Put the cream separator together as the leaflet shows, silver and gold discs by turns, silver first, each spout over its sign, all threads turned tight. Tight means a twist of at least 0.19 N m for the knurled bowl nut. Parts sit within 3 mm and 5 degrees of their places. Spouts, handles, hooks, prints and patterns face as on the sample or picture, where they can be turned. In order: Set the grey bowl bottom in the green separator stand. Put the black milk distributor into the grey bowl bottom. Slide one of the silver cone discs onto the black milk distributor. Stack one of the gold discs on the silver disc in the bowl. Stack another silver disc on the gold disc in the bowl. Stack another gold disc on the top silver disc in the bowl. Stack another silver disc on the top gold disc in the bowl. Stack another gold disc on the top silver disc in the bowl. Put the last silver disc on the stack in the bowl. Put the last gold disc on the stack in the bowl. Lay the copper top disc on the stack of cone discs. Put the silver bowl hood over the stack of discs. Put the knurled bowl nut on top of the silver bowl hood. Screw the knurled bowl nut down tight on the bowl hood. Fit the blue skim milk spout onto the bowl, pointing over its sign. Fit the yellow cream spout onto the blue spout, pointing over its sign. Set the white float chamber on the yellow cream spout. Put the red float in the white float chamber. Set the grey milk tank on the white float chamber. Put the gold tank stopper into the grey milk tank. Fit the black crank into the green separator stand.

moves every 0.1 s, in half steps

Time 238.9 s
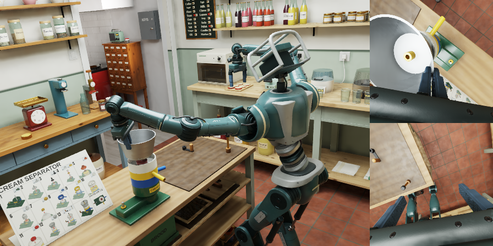C521 R566621724499600500578501563110e639579705 L422637554509597524469526409005e486612533

L512502499
L508512500
L504520500
L502520500
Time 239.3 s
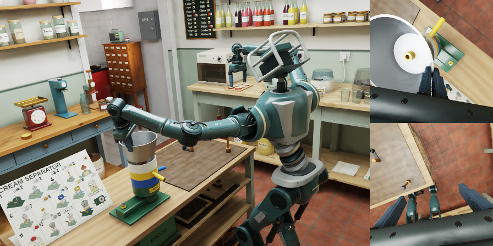C521 R566621724499600500578501563110e639579705 L423640554509597524469526409005e487616530

L502516500
L500514500
L500512500
L500506500
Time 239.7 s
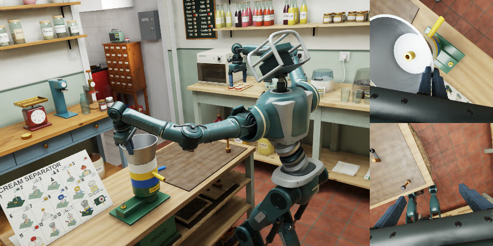C521 R566621724499600500578501563110e639579705 L423643554509597524469526409005e487619529

hold
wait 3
L502498502
hold
hold
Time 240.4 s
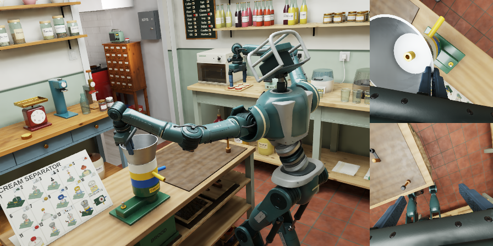C521 R566621724499600500578501563110e639579705 L423643554509597524469526409005e487619529

hold
L502498500500500500532
hold
L500500500
hold
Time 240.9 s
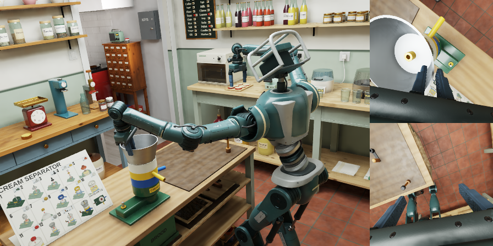C521 R566621724499600500578501563110e639579705 L423643554509597524469525409020e487619529

hold
hold
hold
hold
R500496500 L500496500
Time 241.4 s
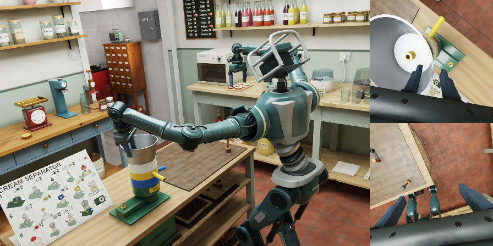C521 R566621724499600500578501563110e639579705 L423643554509597524469526409037e487619529

R500486500e500488502 L500486500e500490500
R500470500e500472502 L500470500e500474500
R500458500e500460500 L500458500e500460500
R500448500e498456498 L500448500e500452502
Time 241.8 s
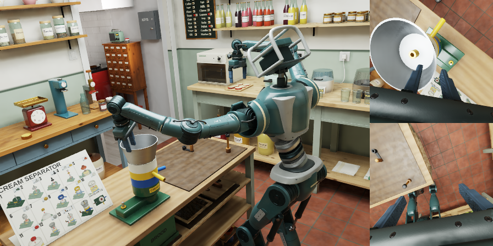C521 R566614724499600500578501563110e639574706 L423636554509597524469526409037e487614530

R500450500e498456498 L500448500e500452502
R500456500e500458500 L500456500e500456500
R500458500e500458500 L500460500e502458498
R500460500e500458500 L500460500e500460498
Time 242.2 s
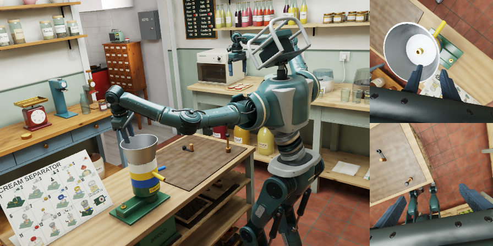C521 R566604724499600500578501563110e639565705 L423626554509597524469526409037e486604530

R500462500e500458500 L500460500e500460498
R500458500e500458500 L500458500e500458500
R500458500e500458500 L500458500e500460500
R500466500e502460502 L500466498e500464498
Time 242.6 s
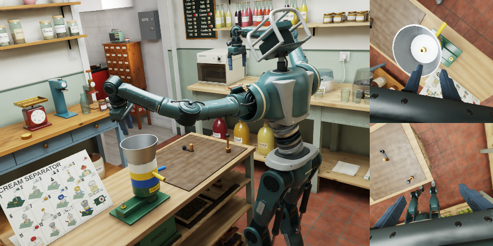C521 R566595724499600500578501563110e639555705 L423617554509597524469526409037e486595530

R500478500e504468502 L500478500e502474496
hold
L500500500
hold
